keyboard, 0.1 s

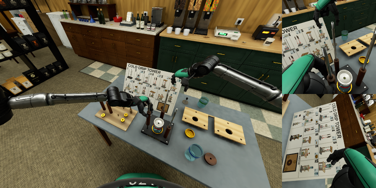R 229 397 456, 21 97 12, -56 1 83, 70, tips 15 4 125, 24 89 126, 6 89 125, -10 40 66, -22 39 60. L 39 457 304, 40 88 -25, -56 2 -83, 15, tips 15 -30 124, 24 -61 125, 6 -60 125, -10 -42 58, -22 -41 53. Base. Head 0 43. Camera 1391, 0 72 70, 100 0 0

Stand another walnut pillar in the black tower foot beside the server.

L> f17 x15
